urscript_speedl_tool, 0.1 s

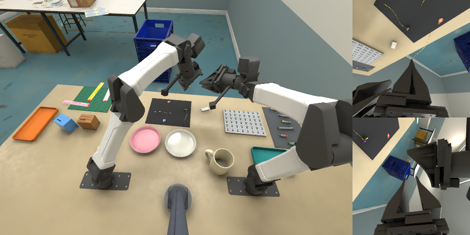R 121 435 519, -65 33 68, -53 -84 -11, 24. L 42 473 531, 29 90 34, -56 -13 82, 0. Camera 638, 0 80 61, 100 0 0

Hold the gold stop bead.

speedl(in_tool([0.034, 0.019, -0.003, -0.16, 0.01, 0.06]), a=5) # right
rq_move(174) # right
speedl(in_tool([-0.009, -0.014, 0.000, 0.02, -0.01, 0.29]), a=5) # left
rq_move(255) # left
